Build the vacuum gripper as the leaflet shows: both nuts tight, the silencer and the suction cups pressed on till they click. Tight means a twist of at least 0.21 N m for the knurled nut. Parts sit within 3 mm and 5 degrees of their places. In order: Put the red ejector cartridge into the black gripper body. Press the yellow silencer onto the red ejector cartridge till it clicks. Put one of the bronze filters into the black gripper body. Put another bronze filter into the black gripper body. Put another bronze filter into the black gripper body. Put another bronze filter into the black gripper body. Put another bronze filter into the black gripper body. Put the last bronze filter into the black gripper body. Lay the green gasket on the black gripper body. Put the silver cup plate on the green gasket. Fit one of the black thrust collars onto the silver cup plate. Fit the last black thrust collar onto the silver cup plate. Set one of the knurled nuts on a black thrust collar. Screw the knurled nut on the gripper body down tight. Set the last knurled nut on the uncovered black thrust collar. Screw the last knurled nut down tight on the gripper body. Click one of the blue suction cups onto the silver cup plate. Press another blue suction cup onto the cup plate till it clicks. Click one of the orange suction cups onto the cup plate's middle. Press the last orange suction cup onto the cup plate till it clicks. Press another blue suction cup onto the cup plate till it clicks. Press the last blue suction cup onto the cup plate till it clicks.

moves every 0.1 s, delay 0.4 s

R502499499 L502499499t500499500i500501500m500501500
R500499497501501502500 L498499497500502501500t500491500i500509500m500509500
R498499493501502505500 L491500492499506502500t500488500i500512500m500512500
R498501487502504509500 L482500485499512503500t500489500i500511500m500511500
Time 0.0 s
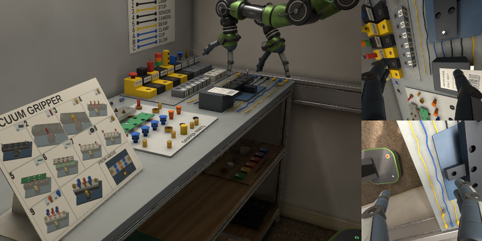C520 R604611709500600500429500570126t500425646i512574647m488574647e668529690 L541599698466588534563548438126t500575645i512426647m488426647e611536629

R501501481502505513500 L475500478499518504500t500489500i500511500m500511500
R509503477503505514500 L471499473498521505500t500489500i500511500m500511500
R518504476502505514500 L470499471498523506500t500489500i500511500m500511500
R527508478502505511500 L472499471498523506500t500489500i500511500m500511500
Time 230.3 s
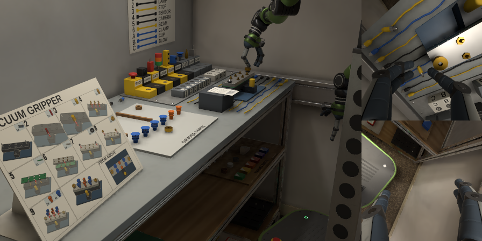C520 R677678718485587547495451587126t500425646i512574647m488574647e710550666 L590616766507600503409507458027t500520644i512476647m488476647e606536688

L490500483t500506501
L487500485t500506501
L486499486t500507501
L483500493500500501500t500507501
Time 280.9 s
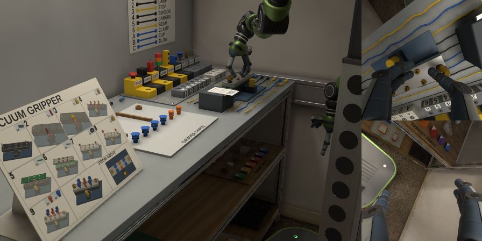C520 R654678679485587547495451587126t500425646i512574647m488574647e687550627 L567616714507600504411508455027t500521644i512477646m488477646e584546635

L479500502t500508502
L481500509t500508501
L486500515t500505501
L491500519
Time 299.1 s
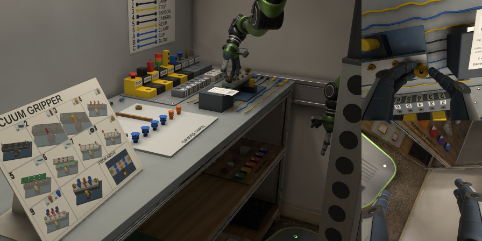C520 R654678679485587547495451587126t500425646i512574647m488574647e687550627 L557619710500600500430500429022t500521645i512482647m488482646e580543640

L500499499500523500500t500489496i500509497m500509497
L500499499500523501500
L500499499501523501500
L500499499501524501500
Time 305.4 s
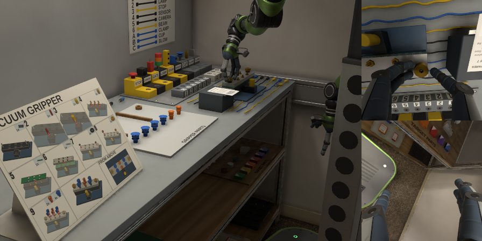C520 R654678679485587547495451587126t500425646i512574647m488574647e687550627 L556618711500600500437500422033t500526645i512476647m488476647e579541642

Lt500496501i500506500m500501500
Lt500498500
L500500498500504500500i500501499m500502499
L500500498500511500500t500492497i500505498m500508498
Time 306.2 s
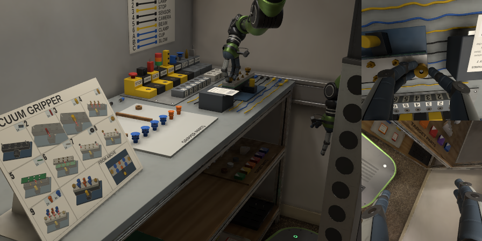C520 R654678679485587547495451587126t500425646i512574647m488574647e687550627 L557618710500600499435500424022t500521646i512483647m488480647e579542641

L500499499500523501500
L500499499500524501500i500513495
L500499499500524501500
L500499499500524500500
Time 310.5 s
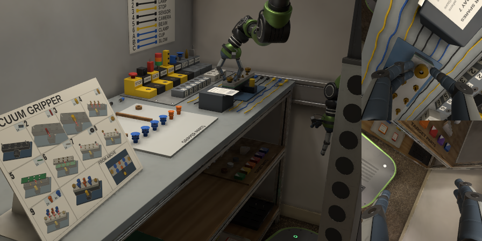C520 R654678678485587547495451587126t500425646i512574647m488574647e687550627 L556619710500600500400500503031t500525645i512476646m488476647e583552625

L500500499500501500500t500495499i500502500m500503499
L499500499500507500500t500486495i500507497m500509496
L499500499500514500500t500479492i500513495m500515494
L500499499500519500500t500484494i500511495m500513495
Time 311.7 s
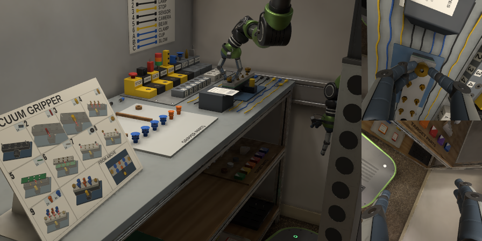C520 R654678679485587547495451587126t500425646i512574647m488574647e687550627 L557619711500600500405500530018t500520644i512483646m488486646e583554620

L499499498500522500500i500519492
L499499497500516500500
hold
hold
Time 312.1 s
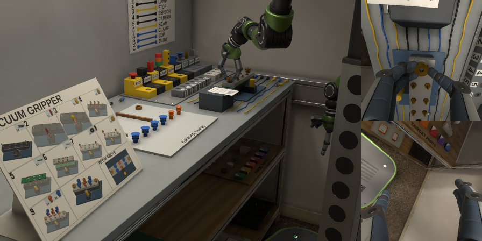C520 R654678679485587547495451587126t500425646i512574647m488574647e687550627 L557619711500600500416500555018t500520644i512482646m488487646e583556616

hold
hold
L500499498500500500500
hold
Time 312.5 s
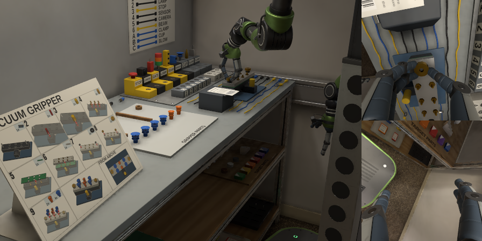C520 R654678679485587547495451587126t500425646i512574647m488574647e687550627 L557619711500600500428500569018t500520644i512482646m488487646e582556614

hold
Li500520492m500512495
L500499499500500500500
hold
hold
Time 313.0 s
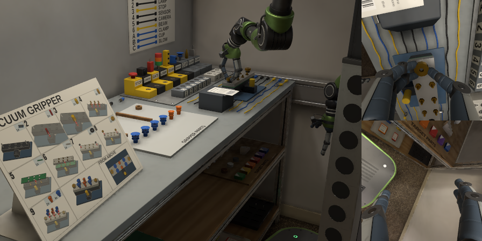C520 R654678679485587547495451587126t500425646i512574647m488574647e687550627 L557619711500600500428500569018t500520644i512482646m488487646e582556614

hold
Lt500486495i500514495m500509497
Lt500496499i500504499m500503499
Lt500501500i500499500m500499500
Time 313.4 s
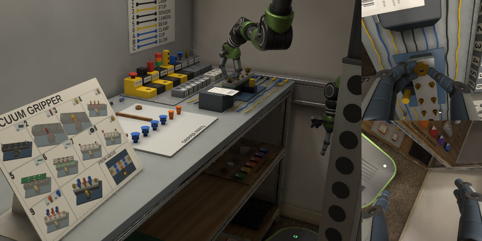C520 R654678679485587547495451587126t500425646i512574647m488574647e687550627 L557619711500600500427500568018t500520644i512482646m488487646e582556614

Lt500502500i500498500m500498500
Lt500503500i500497500m500496500
Lt500503500
L500500498t500503500i500498500m500497500
Lt500501500
Lt500498500
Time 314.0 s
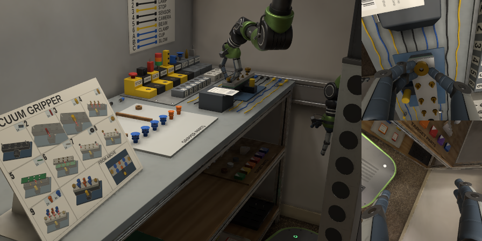C520 R654678679485587547495451587126t500425646i512574647m488574647e687550627 L557618712500600500427500569022t500522645i512480647m488486646e582556614

hold
hold
hold
hold
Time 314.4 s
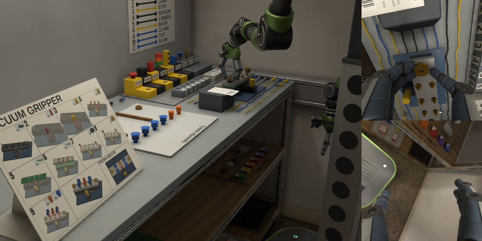C520 R654678678485587547495451587126t500425646i512574647m488574647e687550627 L557619711500600500428500569027t500524645i512477647m488482646e582556614

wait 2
L500497499t500500499
L499487498500502500500
L497476495t500502500i500497500m500496500
L487470483500498500500t500503501m500493500
L476472469500493500500t500503501
L466481457499490500500t500503501
L461489450499488499500
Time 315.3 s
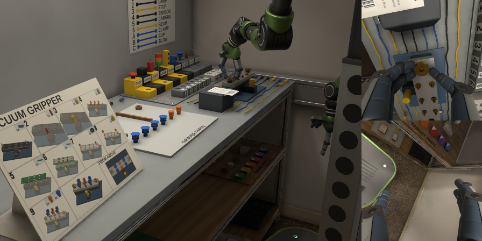C520 R654678678485587547495451587126t500425646i512574647m488574647e687550627 L557618711500600500428500569026t500523644i512477647m488482646e582556614

L459496447499488499500m500499500
L459498446499487499500
L459500446499487500500
L459500447499487500500
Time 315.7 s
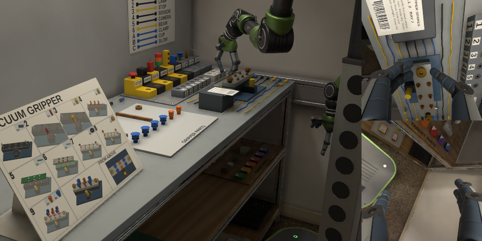C520 R654678679485587547495451587126t500425646i512574647m488574647e687550627 L550609703500600500425500566033t500526645i512474647m488475646e582558607

L458500447499487500500
L458499447499488500500
L458500447499488500500
L459500447499488499500
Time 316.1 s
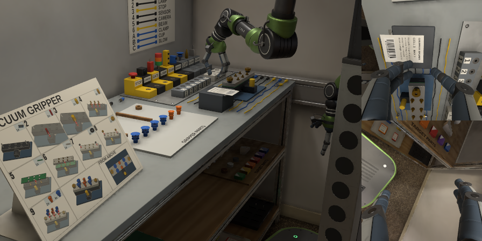C520 R654678678485587548495451587126t500425646i512574647m488574647e687550627 L537608686502600500416502554035t500527646i512474647m488474646e582560596

L459500447499487499500
L459500447499487499500
L459500447499487500500
L458499447499487500500
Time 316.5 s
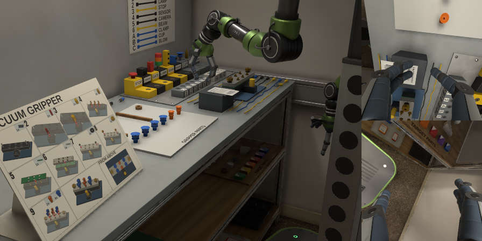C520 R654678678485587548495451587126t500425646i512574647m488574647e687550627 L523608668503600500409503541035t500527646i512474647m488474646e584561589

L458500447499487500500
L458501447499487500500
L460508449499488500500
L462517452499488500500
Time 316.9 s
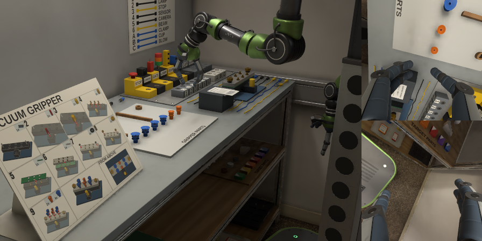C520 R654678678485587548495451587126t500425646i512574647m488574647e687550627 L509608650505600500404505527035t500527646i512474647m488474646e585561586

L469533461499490500500
L477545470499492500500
L487546482
L494538491
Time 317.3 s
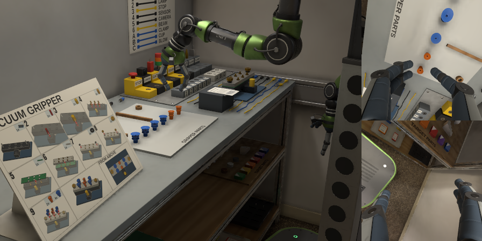C520 R654678678485587548495451587126t500425646i512574647m488574647e687550627 L497608634505600500401505514035t500527646i512474647m488474646e584561587

L499524497500499501500
hold
hold
hold
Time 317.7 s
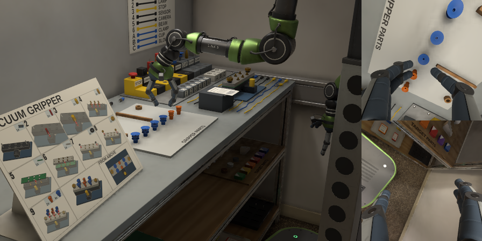C520 R654678678485587548495451587126t500425646i512574647m488574647e687550627 L486621621507600500400507503035t500527646i512474647m488474646e580561587

hold
hold
hold
hold
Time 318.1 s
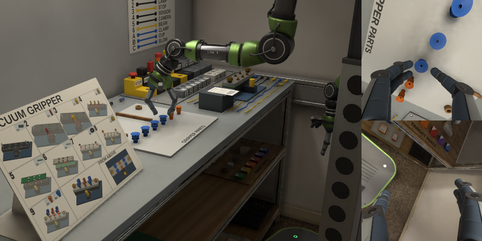C520 R654678678485587548495451587126t500425646i512574647m488574647e687550627 L486627620506600500400506502035t500527646i512474647m488474646e580561588

hold
L501499501
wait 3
L500505500
L500511500
L501514500
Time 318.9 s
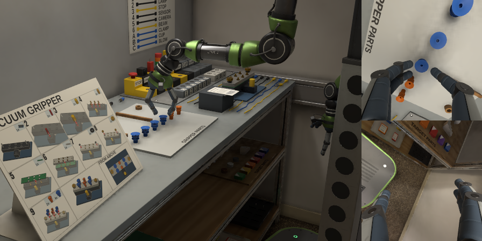C520 R654678678485587548495451587126t500425646i512574647m488574647e687550627 L486627620506600500400506502035t500527646i512474647m488474646e580561588

L501513499
L501510500500500500500
L500507500
L500504500
hold
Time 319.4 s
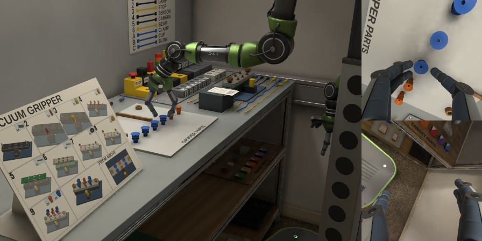C520 R654678678485587548495451587126t500425646i512574647m488574647e687550627 L486629620506600500400506502035t500527646i512474647m488474646e579561588

hold
Lt500496500i500505500m500504500
Lt500495500i500506500m500505500
Lt500495500
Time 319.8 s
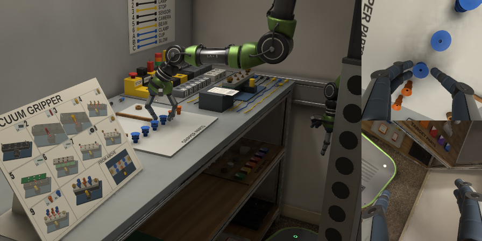C520 R654678678485587548495451587126t500425646i512574647m488574647e687550627 L486633620506600500400506502035t500527646i512474647m488474646e579561588

Lt500495500i500506499m500505500
Lt500495500i500506500m500505500
Lt500495500i500506500
Lt500495500i500505500m500505500
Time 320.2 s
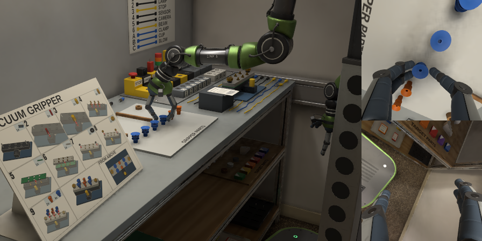C520 R654678678485587548495451587126t500425646i512574647m488574647e687550627 L486633620506600500400506502028t500523646i512478647m488478646e579561588

Lt500500499i500500499m500505500
Lt500497499i500504499m500501500
Lt500494498i500506498m500503499
Lt500492497m500503498
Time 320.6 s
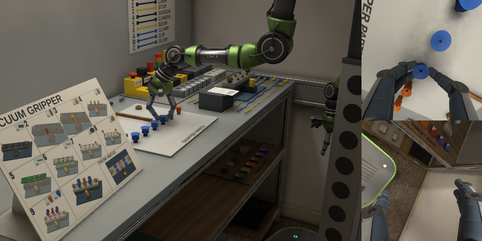C520 R654678678485587548495451587126t500425646i512574647m488574647e687550627 L486633620506600500400506502019t500519646i512483647m488482647e579561588

Lt500493498i500506498
Lm500504498
Li500507498
hold
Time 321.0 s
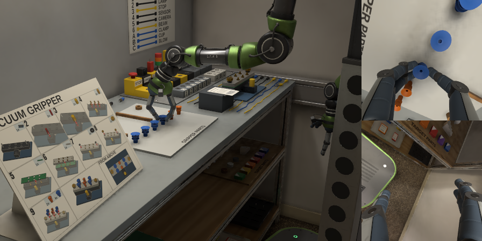C520 R654678678485587548495451587126t500425646i512574647m488574647e687550627 L486633620506600500400506502018t500518645i512484647m488483647e579561588

hold
L501487500
L501474500500501500500
L502456502500505500500
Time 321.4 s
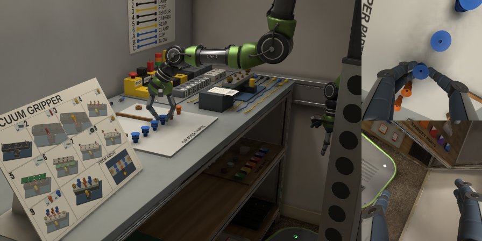C520 R654678678485587548495451587126t500425646i512574647m488574647e687550627 L486633620506600500400506502017t500518645i512484647m488483646e579561588

L505444505500509500500
L511440514500513500500
L518444524500515499500t500492498m500505499
L526457536500515499500t500491497i500508497
L532470546500515499500m500506498
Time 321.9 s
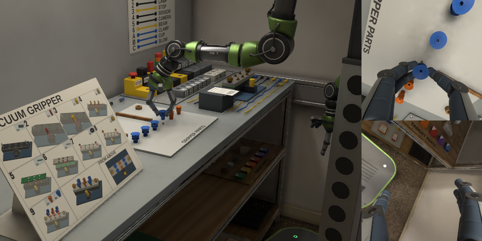C520 R654678678485587548495451587126t500425646i512574647m488574647e687550627 L486626620506600500400506503017t500518645i512484647m488483646e580561588

L536484552500515500500i500509497
L538493554500516500500
L539498555500516499500
L539499555501516499500
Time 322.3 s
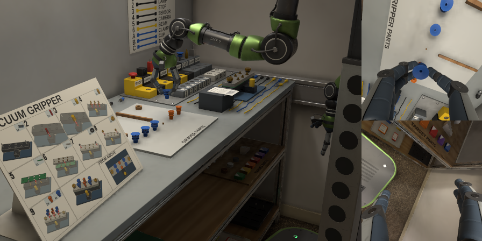C520 R654678678485587548495451587126t500425646i512574647m488574647e687550627 L490608627506600499402506519017t500517645i512484647m488483646e582561587

L539499556501515499500
L539500556501515499500
L539500556501515500500
L539500555501515500500
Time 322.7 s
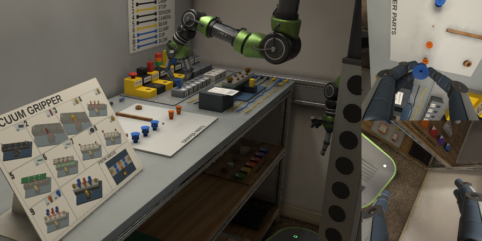C520 R654678678485587548495451587126t500425646i512574647m488574647e687550627 L501604643505600497406506534016t500517645i512484647m488484646e583561588

L539499556501515500500
L540499556501516499500
L539499556500516499500
L539500555500516499500
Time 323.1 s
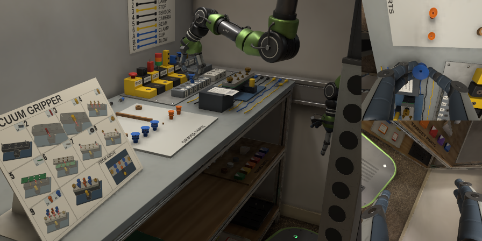C520 R654678678485587548495451587126t500425646i512574647m488574647e687550627 L515604664505600496415506552016t500517645i512484647m488484646e581561591

L539499555501515500500
L539499555501515500500
L539499555501515500500
L539499555501515499500
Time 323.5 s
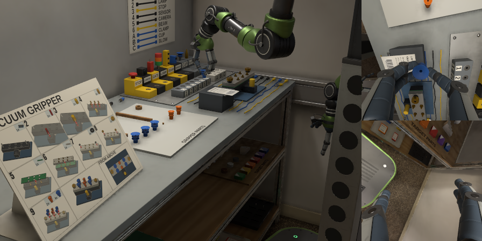C520 R654678678485587548495451587126t500425646i512574647m488574647e687550627 L528604683504600496426506567016t500517645i512484647m488484646e579560599

L539499555501516499500
L539499555501516499500
L539499554501516500500
L540499554501515500500
